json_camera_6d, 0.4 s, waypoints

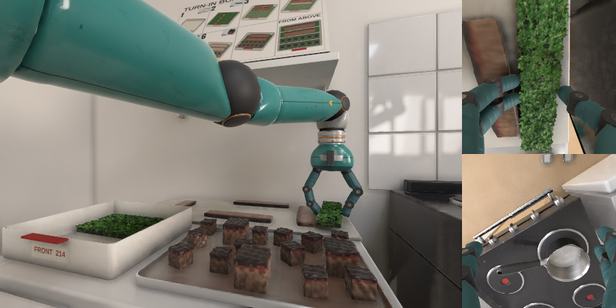R 351 -160 -34, 0 100 0, -69 0 72, 126, tips 0 -75 146, 12 74 147, -12 74 147. L 230 124 525, 0 100 1, 90 1 -44, 43, tips 0 30 146, 12 -30 146, -12 -30 146. Base. Head 46 0. Camera 1007, 0 -100 0
{"right": {"position": [0.351, -0.160, -0.034], "rotation": [-0.720, 0.002, -0.694, -0.694, -0.004, 0.720], "gripper": 0.126, "thumb": [0.000, -0.075, 0.146], "index": [0.012, 0.074, 0.147], "middle": [-0.012, 0.074, 0.147]}, "left": {"position": [0.230, 0.124, 0.525], "rotation": [0.443, -0.005, 0.896, 0.897, 0.006, -0.443], "gripper": 0.043, "thumb": [0.000, 0.030, 0.146], "index": [0.012, -0.030, 0.146], "middle": [-0.012, -0.030, 0.146]}, "base": [0.000, 0.000, 0.000], "head": [0.801, 0.000]}

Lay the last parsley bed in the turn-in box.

{"right": {"position": [0.351, -0.161, -0.034], "rotation": [-0.720, 0.003, -0.694, -0.694, -0.003, 0.720], "gripper": 0.126, "thumb": [0.000, -0.075, 0.146], "index": [0.012, 0.074, 0.147], "middle": [-0.012, 0.074, 0.147]}, "left": {"position": [0.161, 0.118, 0.527], "rotation": [0.860, 0.003, 0.510, 0.510, -0.002, -0.860], "gripper": 0.029, "thumb": [0.000, 0.023, 0.143], "index": [0.012, -0.024, 0.145], "middle": [-0.012, -0.025, 0.145]}, "base": [0.000, 0.000, 0.000], "head": [0.801, 0.002]}
